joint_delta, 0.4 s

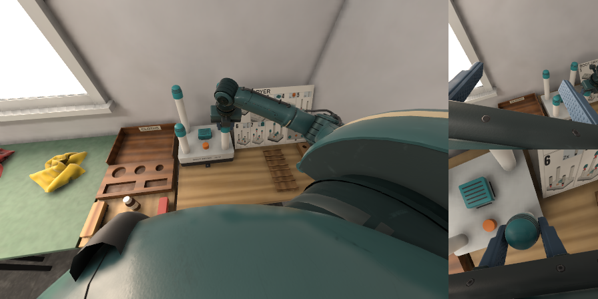R joints 44 47 -45 105 45 -97 -111, 501 -296 987, 28 -16 -95, -50 -86 0, 43. L joints 69 39 -12 133 -115 88 10, 421 145 1417, 80 -57 -18, -59 -71 -38, 110. Torso joints 493. Base. Head -32 50. Camera 92 -39 1417, 54 -34 -77, -52 -85 0

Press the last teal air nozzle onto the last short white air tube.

R504496498492504495496491 L503499498497500500500500 B500500500
